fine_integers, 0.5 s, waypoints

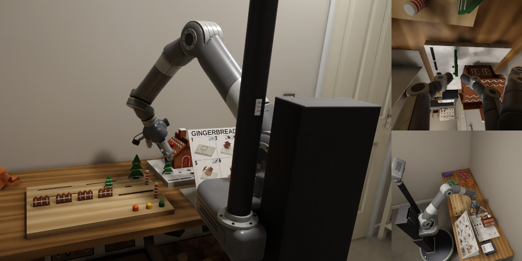R 654 108 114, 17 -48 -86, 98 17 10, 16, tips 0 -21 176, 30 121 160, 0 19 178, -30 124 157. Base. Camera -630 497 594, 90 -36 -26, -35 -93 7
65397,10840,11373,17316,20102,-3585,1629,0,-2099,17560,3034,12097,16032,0,1860,17783,-3034,12406,15741,0,0,0

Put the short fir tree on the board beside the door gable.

63355,16931,13371,17321,20091,-3615,1657,0,-2115,17555,3034,12397,15732,0,1803,17780,-3034,12368,15768,3,1,2
